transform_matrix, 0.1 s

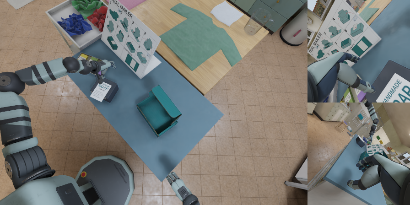R 457 -194 985, 1 24 -97, 7 97 24, 45, tips 13 11 104, 17 69 105, 4 68 105, -10 69 102. L 533 482 967, 3 0 -100, -96 -28 -3, 81, tips 13 8 104, 20 -87 105, 5 -87 105, -8 -34 55. Base. Camera 412 -31 1814, 25 23 -94, 79 -61 6
right matrix: -0.998 0.065 0.015 0.457 0.067 0.969 0.239 -0.194 0.002 0.240 -0.971 0.985; gripper: 0.045; thumb: 0.013 0.011 0.104; index: 0.017 0.069 0.105; middle: 0.004 0.068 0.105; ring: -0.010 0.069 0.102
left matrix: 0.275 -0.961 0.035 0.533 -0.961 -0.275 0.004 0.482 0.006 -0.034 -0.999 0.967; gripper: 0.081; thumb: 0.013 0.008 0.104; index: 0.020 -0.087 0.105; middle: 0.005 -0.087 0.105; ring: -0.008 -0.034 0.055
base: 0.000 0.000 0.000

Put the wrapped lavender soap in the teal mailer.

right matrix: -0.998 0.066 0.014 0.457 0.067 0.969 0.240 -0.194 0.003 0.240 -0.971 0.985; index: 0.017 0.068 0.105; middle: 0.004 0.069 0.105
left matrix: 0.352 -0.936 0.012 0.530 -0.936 -0.351 0.009 0.537 -0.004 -0.015 -1.000 0.944; thumb: 0.013 0.009 0.103; ring: -0.008 -0.034 0.056
